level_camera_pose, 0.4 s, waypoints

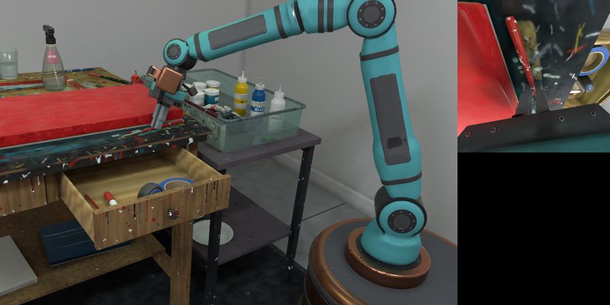R -183 483 1244, -27 92 -29, 73 0 -68, 8. Camera 621, 3 41 91, 100 -8 0
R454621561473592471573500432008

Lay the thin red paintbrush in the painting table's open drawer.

R455611558473592472572500431000
